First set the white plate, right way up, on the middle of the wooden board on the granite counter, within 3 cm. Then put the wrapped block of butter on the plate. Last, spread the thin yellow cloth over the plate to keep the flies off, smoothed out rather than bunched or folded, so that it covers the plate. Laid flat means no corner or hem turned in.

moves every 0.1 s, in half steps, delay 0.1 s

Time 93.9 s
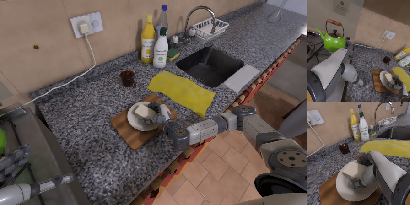C549 R504635350428561535533486593067t515506624i521587625m504587625r487588621l474591609e594608330 L453578275536561570589499455096t515512623i521394624m504394625r487393622l472396602e456608195

R501480502t500499500l494505498
R501456502498500499500
R505440504497498497500t500497500i500503500m500503500r500503500l501503499
R519448515491490489500l502502499e529452516
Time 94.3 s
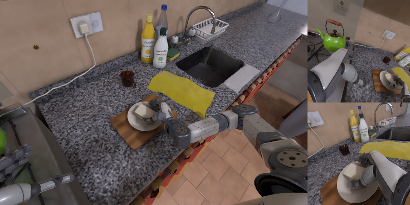C549 R504631350429561534533486593070t515504625i521589625m504589625r487590621l470592608e594607331 L453578275536561570589499455096t515512623i521394624m504394625r487393622l472396602e456608195

R534468528482482481500l502501499e556434513
R552486539474474472500l501500500
R561500544470468467500
R563506548466464464500
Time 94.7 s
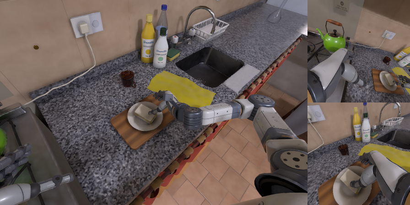C549 R513624356437577513516496599076t515502625i521592625m504592625r487592621l472594607e609590332 L453578275536561570589499455096t515512623i521394624m504394625r487393622l472396602e456608195

R562508548466464466500
R563508548468464466500
R563508544472464467500
R562508540481462472500
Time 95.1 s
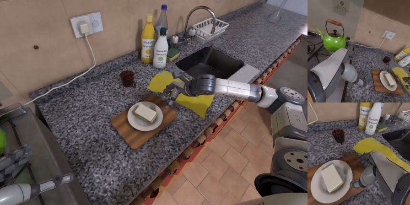C549 R526626364456588483495516599076t515501625i521592625m504592625r487592621l472594607e615584331 L453578275536561570589499455096t515512623i521394624m504394625r487393622l472396602e456608195

R560506537488460476500
R563504536498458483500
R562504531507458489500
R567502529518456497500
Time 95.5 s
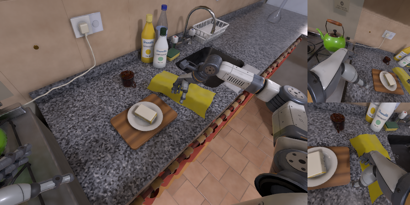C549 R540627372479591465471528591076t515501625i521592625m504592625r487592621l472594607e616582330 L453578275536561570589499455096t515512623i521394624m504394625r487393622l472396602e456608195

R567500527526454505500
R568500525528452510500
R568498525530452512500
R566502524530454512500
